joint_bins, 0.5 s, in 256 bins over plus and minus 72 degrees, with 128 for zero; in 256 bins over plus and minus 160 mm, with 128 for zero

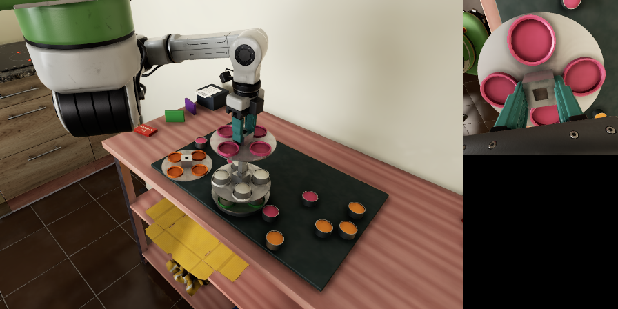R joints -59 82 83 122 -86 -100 26, 681 -3 252, 0 0 -100, 100 4 0, 38. Torso joints 520. Base. Camera 165 -450 684, 58 55 -59, 70 -71 2

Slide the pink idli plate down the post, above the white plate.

126 127 141 127 134 139 130 1 128 128 128 128
